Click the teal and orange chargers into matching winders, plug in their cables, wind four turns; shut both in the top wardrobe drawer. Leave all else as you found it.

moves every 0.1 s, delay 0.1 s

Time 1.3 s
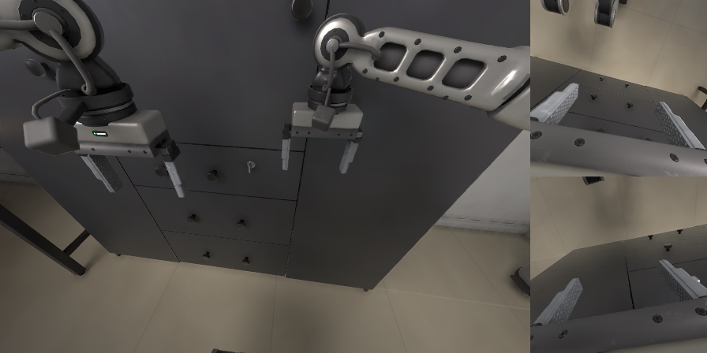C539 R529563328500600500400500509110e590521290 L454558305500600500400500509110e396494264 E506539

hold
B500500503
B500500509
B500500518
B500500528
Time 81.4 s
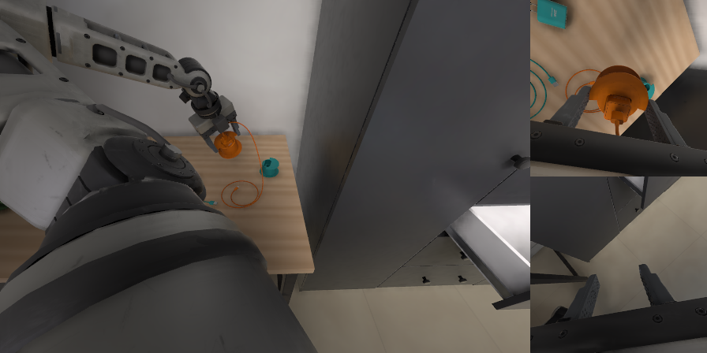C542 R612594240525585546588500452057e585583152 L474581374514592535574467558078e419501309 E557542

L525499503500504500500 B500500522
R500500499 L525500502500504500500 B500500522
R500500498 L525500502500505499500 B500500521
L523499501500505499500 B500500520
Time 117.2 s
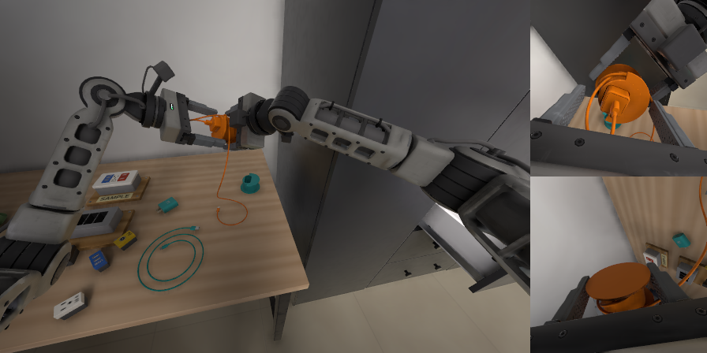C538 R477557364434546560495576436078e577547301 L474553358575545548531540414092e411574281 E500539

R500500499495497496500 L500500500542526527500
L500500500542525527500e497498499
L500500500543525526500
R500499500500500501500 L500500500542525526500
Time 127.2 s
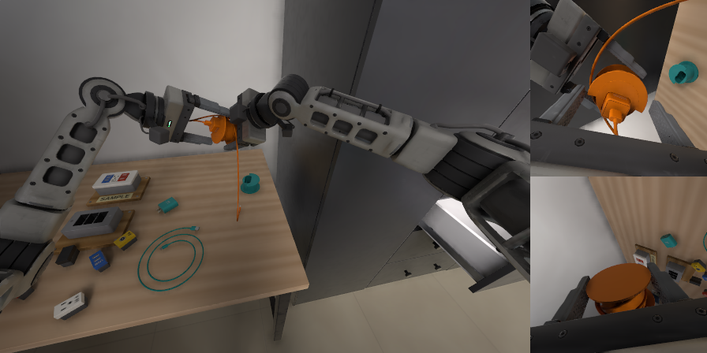C538 R477558363434555552502570429078e576542302 L474553358575545548442580515093e407571280 E500539

hold
hold
hold
L500500499499500500460
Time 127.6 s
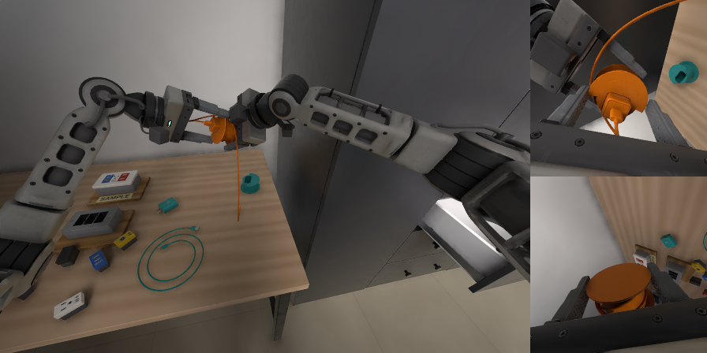C538 R477558363434555552502570429078e576542302 L474553358575545548442580515079e407571280 E500539

L500500500499500500490
R500499500500500499510 L500500500500500500490
L500501500500500500490
hold
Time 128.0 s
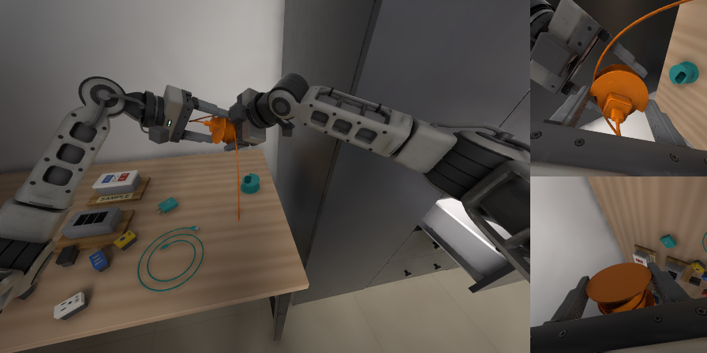C538 R477558363434555551503570429088e576542302 L474553358575545548442580514079e408571280 E500539

L500499500
R500501500502501501500 L500498500491494494500
R500500501504503503500 L500499500474484483500
R500500501506504504500 L500499500462477476500
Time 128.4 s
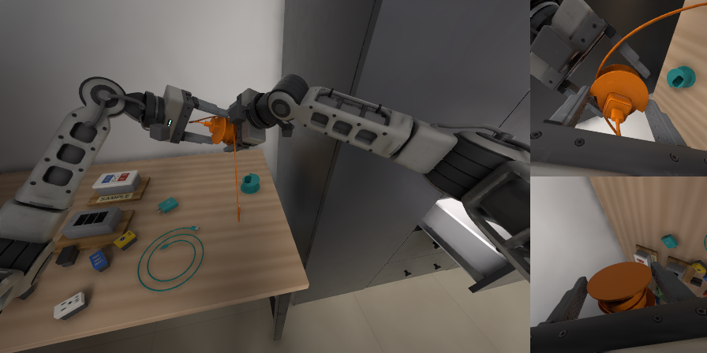C538 R477558364434553553501571430088e576542302 L474553358575546548447585502079e408571280 E500539

R500500501506504504500e506504498 L500500500459475474500
R500499501506503503500 L500499500458475474500
R500498501506503503500 L500500499458475473500e507506501
R500500500506504504500 L500499500458474473500
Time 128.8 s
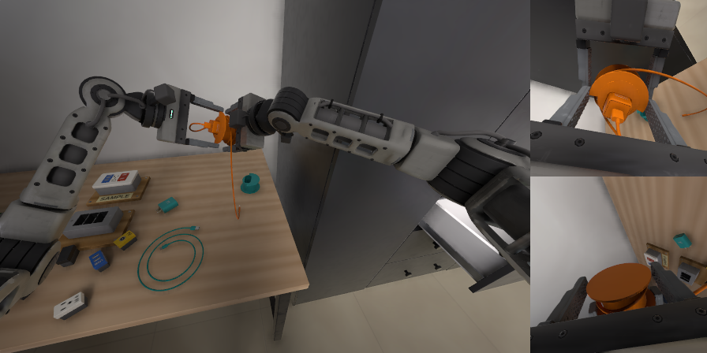C538 R477557364435545561494577437088e578544301 L474552358575546547493577437079e409572281 E500539

R501500500506504504500 L501500500458475474500
R501499501507504504500 L500500500458475474500
R501499501507504504500 L500500500458474474500e508506501
R500499500506503504500 L500500500458474474500
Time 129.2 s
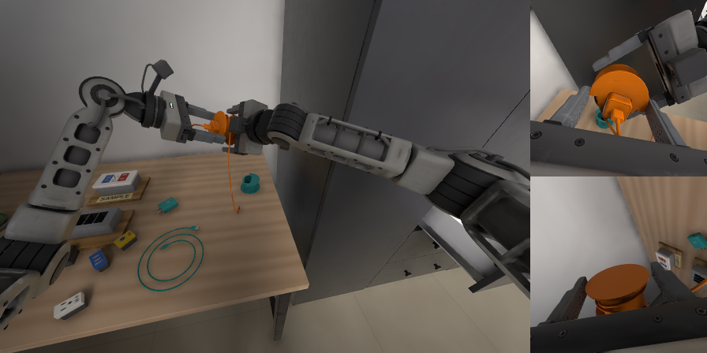C538 R478557364436534569485582445088e579550300 L474553358575546548544519412079e411574281 E500539

R500499500506503504500 L500499500458475473500
R500499501506504504500 L500499500458475473500
R500499501506504504500 L500500500458475474500
R500499500506504504500 L500500500458474474500e510506502
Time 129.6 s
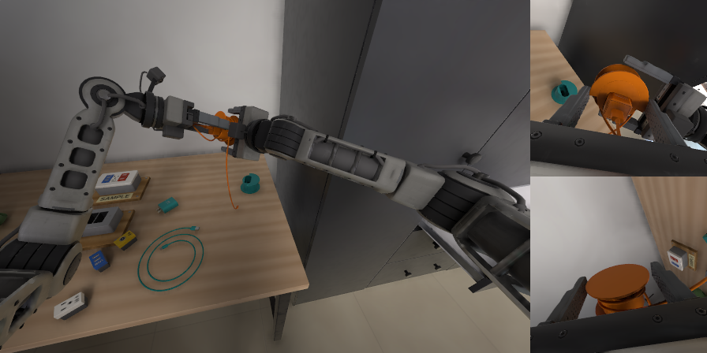C538 R478557365438524575478586454088e578557299 L474553358575545548566449445079e415576282 E500539

R500499500506504504500 L500500500458474474500
R500499500506503504500 L500499499458475473500
R501499501507503504500 L500499500458475473500
R501500501507504504500 L500500500458475474500e512505502
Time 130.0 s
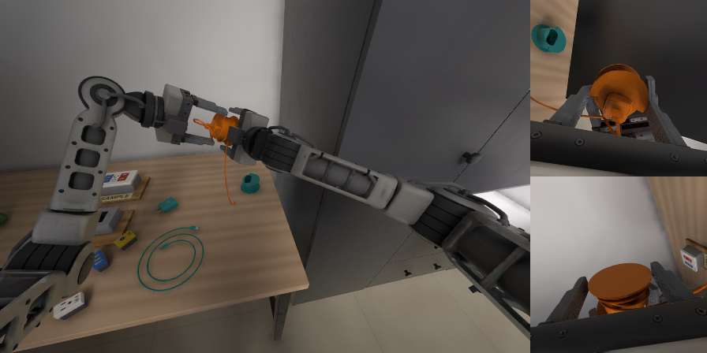C538 R478556365441513580470588463088e576564297 L474552358575545548544411514079e419578283 E500539

R501499501506504504500 L501500500458475474500
R501499500506504504500 L500499500458475474500
R501499500506504504500 L500499500458474474500
R500499500506504504500 L500500500458474473500e516505502
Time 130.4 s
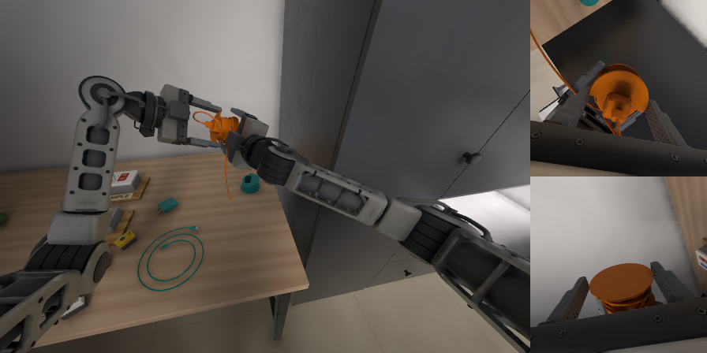C538 R478556365445502584463589474088e574571294 L474552358575546548494432574079e424580284 E500539

R500499500506504504500 L500500500458475473500
R501499500506504504500 L500500500458475473500
R501499500507503503500 L500500500458475474500
R500499500505503503500 L501500499467481480500
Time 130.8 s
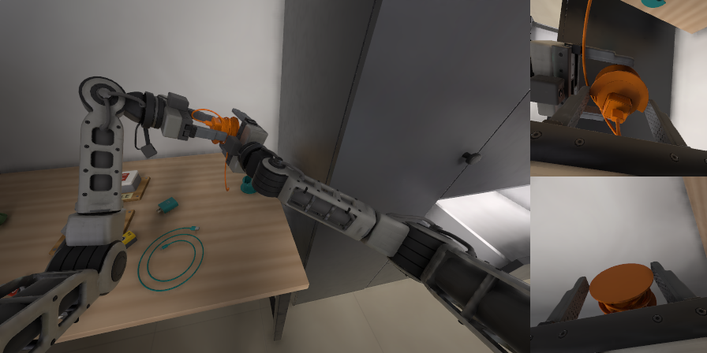C538 R478556365451491587456589484088e570578290 L474553358575545548447498585079e430582284 E500539

L500500500484490490500
hold
hold
hold
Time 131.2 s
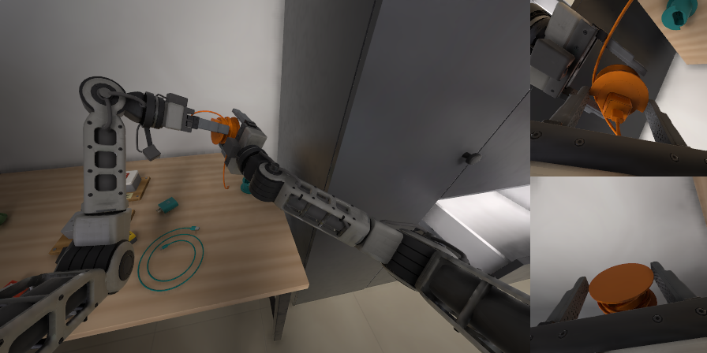C538 R478556365453488587454588488088e568581288 L474553358575545548438524575079e433583285 E500539

hold
hold
hold
hold
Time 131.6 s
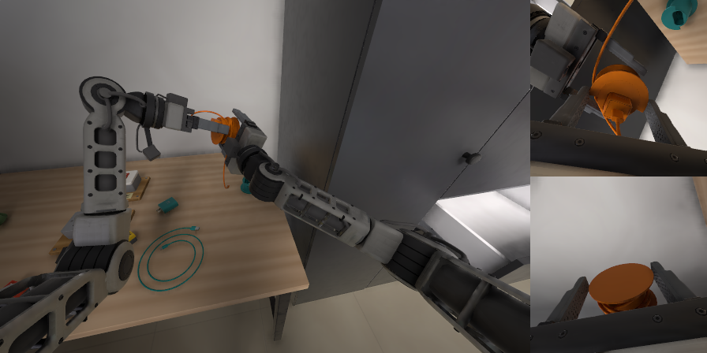C538 R478556365453488587454588488088e568581288 L474553358575545548438523575079e433583285 E500539

R500500500501500500460
R500500500501500500460
R500499500500500500460 L500500500499500500500
R500499499500500500490
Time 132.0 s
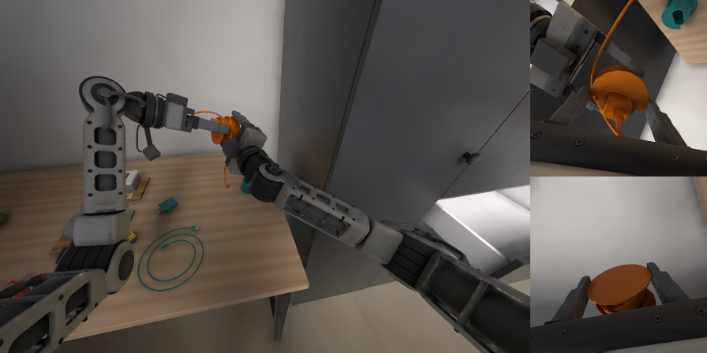C538 R478556365453487587455588488078e568582288 L474553358575545548438523575079e433583285 E500539

R500499499500500500490 L500500500500500500513
R500500500500500500490
R500500500
hold
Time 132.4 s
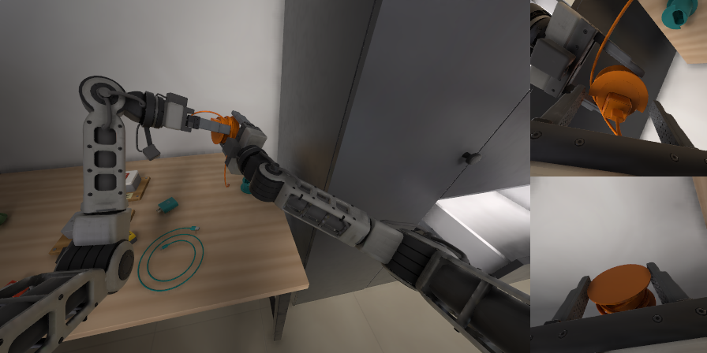C538 R479556365453488587455588488078e568581288 L474553358575545548438523575092e433583285 E500539

R500499500500499500500 L500500500503502502500
R500500500497498498500 L500500500519512512500e496499500
R500501500494496496500 L500500500534521522500
R499501499493495495500 L500500499541525525500
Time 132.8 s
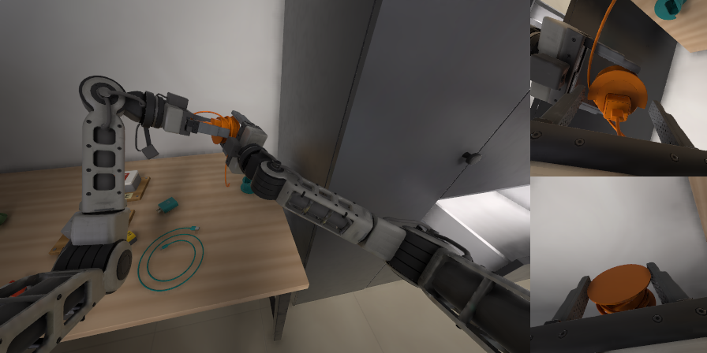C538 R478556365451491587457589484078e569580289 L474553358575546548446501584092e432582285 E500539

R500500499493496496500 L500499500542525526500
R499500499492496496500 L500500500542525526500
R500501500492496495500 L500500500542525526500
R500501500493495495500 L500500500542525526500e490497498
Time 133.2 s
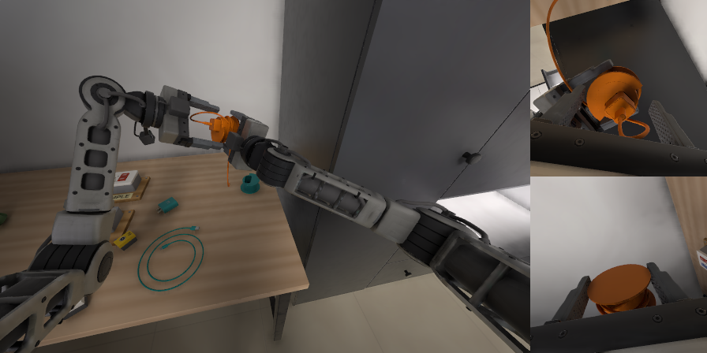C538 R478556365445505583464589471078e573572293 L474553358575546548491435576092e425581284 E500539

R500501500493495496500 L500499500543526526500
R500500500493496496500 L500499500543526526500
R499500499493496495500 L500500500542525527500
R500501499492496495500 L500500499542525526500
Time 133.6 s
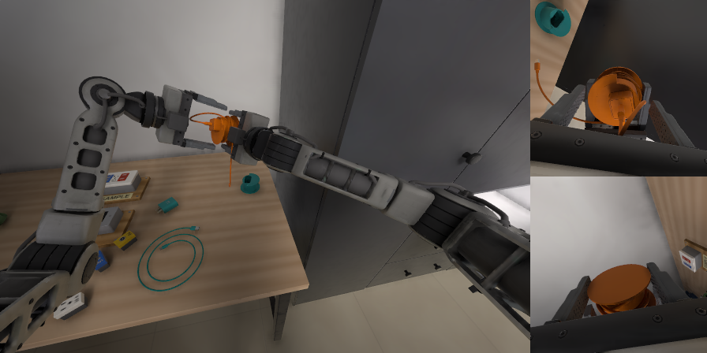C538 R478557365440517578473588460078e577564297 L474553358575545548542411517092e420579283 E500539

R500501500492496496500 L500500499542525526500e492497498
R500500500493495496500e505477505 L500500500542525526500
R500500499493495496500 L500500500542525526500
R500500499493496496500 L500500500542525526500
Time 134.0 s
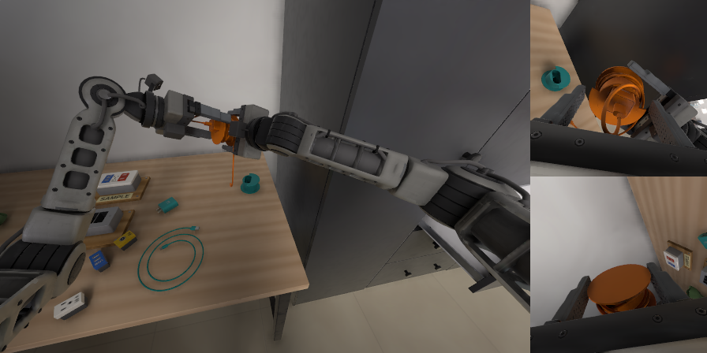C538 R478557365437530571482584449078e579555299 L474553358575545548566446448092e416577282 E500539

R499501499492496495500 L500500500542526527500
R499501499492495495500 L500500500542526527500e494497499
R500500499493495496500 L500500500543525526500
R500501499493496496500 L500500500542525526500
